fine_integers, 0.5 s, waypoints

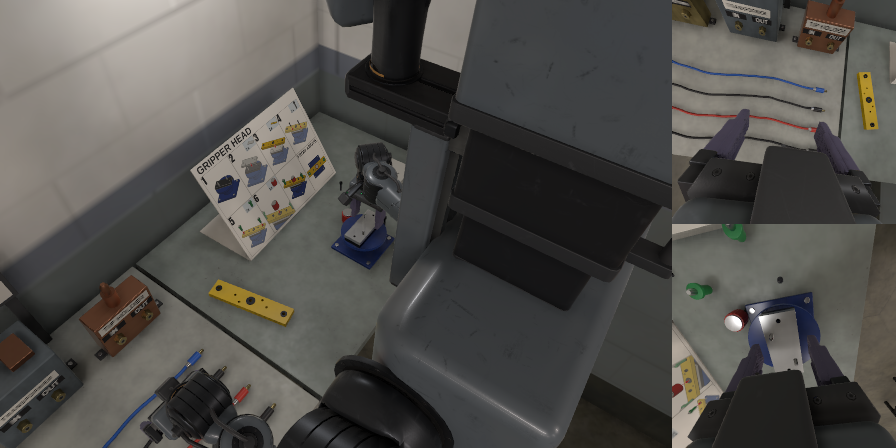R 429 -433 107, 0 0 -100, -100 0 0, 64. L 399 238 255, 57 0 -82, 0 -100 0, 94. Base. Camera -24 343 1116, 38 -53 -76, -81 -58 0
42949,-43315,10710,-22200,22180,51,6425,39923,23771,25510,-29975,23,-9310,9400,0,0,0

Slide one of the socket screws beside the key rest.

41932,-51208,9203,-22200,22177,70,6425,39926,23717,25499,-29976,20,-9311,9400,-12,-1,0
